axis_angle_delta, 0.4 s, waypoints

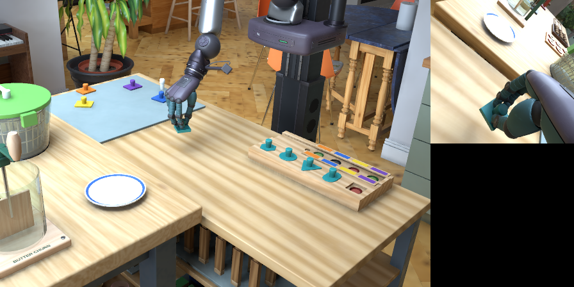R 654 123 105, 3 1 -100, 100 8 3, 9, tips 15 33 124, 24 58 126, 6 57 126, -10 42 57, -22 42 51. Base. Camera 1577 1158 751, -64 -62 -46, -71 70 4

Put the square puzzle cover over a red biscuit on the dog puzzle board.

position: -5.8 16.2 -0.1; rotation: 0.05 -0.11 0.99 8.1; gripper: 0.0; thumb: 0.1 0.8 -0.2; index: -0.1 -0.3 -0.1; middle: 0.0 -0.4 -0.2; ring: 0.0 0.0 0.0; little: 0.1 -0.1 0.1
base: 0.0 0.0 0.0
